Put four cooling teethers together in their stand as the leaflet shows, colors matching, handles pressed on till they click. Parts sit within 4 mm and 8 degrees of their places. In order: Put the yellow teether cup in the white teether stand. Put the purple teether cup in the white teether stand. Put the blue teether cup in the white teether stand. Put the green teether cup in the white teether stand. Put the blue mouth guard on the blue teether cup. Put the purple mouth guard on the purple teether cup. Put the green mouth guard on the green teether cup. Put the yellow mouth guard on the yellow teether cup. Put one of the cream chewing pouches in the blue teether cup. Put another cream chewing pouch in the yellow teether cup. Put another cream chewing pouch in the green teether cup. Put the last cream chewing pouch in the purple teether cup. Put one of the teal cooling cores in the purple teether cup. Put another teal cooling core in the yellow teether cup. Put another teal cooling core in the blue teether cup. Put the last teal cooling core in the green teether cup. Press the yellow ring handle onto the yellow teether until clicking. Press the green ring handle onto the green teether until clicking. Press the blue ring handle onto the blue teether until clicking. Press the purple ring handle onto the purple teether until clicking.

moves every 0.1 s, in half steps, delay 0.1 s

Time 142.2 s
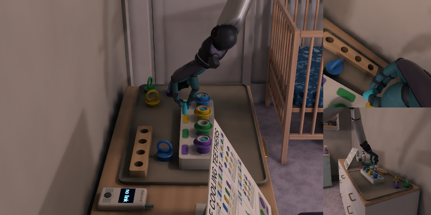C530 R517679567499600500400499510008t515534624i523557626m506556625r490541557l478541552e585558604

R567496459e505488487
R546508474r499502499e496502491
R524510487e495508495
hold
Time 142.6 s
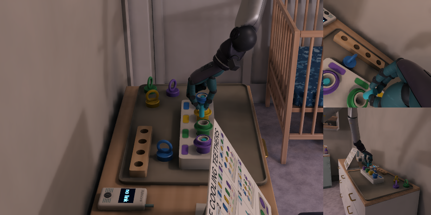C530 R530678559499600500400499510008t515534624i523557626m506556625r490542556l478542551e586554602

hold
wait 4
R503500503
hold
hold
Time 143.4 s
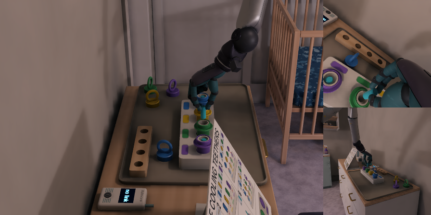C530 R530679559499600500400499510008t515534624i523557626m506556625r489543556l478542551e586555602

hold
R502506502
R502514502t500512497
R502524502
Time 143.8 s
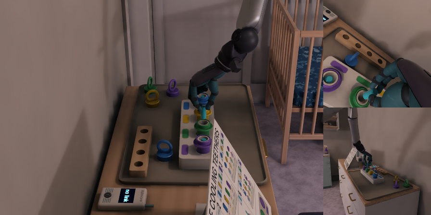C530 R530679559499600500400499509008t515534624i523557626m506556625r489543556l478542551e586555602

R502528502
R500530502
R502530502
R502528502
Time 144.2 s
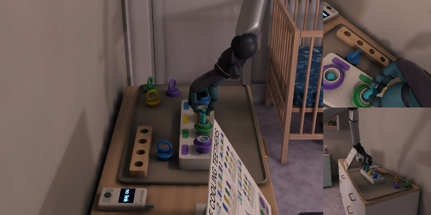C530 R530685559499600500400499509008t515533624i523556626m506556625r489543556l478542551e583559602

R502526502
R502518502
R502512502
hold
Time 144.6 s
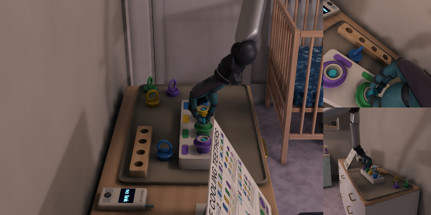C530 R531689559499600500400499509008t515533624i523556626m506556625r489543556l478542551e581563603

hold
hold
Rt500509497i499495498m500496498
Rt500503499i500498499m500499499
R502496500t500499500i500501500m500501500
